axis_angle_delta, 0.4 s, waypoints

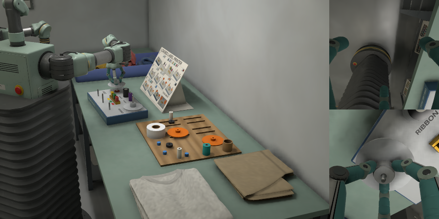R 624 -131 114, 7 -7 -100, -83 55 -10, 28, tips 0 -22 146, 19 11 146, -19 11 145. L 564 317 163, 0 0 -100, 96 -26 0, 120, tips 0 68 147, 59 -34 146, -59 -34 147. Base. Camera -1246 -1264 866, 84 37 -40, 40 -92 0

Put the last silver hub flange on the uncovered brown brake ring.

right position: 0.0 0.0 -3.6; rotation: 0.21 -0.96 -0.18 0.1; gripper: 1.3; thumb: 0.0 1.4 -0.6; index: -1.7 -1.2 -0.9; middle: 1.6 -0.9 -0.8
left position: 0.0 0.0 0.0; gripper: 12.0; thumb: 0.0 0.0 0.0; index: 0.0 0.0 0.0; middle: 0.0 0.0 0.0
base: 0.0 0.0 0.0
